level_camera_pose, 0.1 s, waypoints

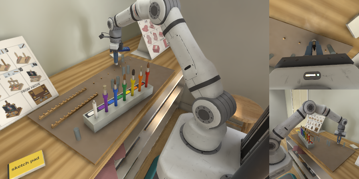R -99 450 923, 0 100 0, 13 0 99, 12. Base. Camera 502, 3 59 81, 100 -5 0
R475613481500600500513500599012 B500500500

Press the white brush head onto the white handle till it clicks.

R474599456500600500513500599008
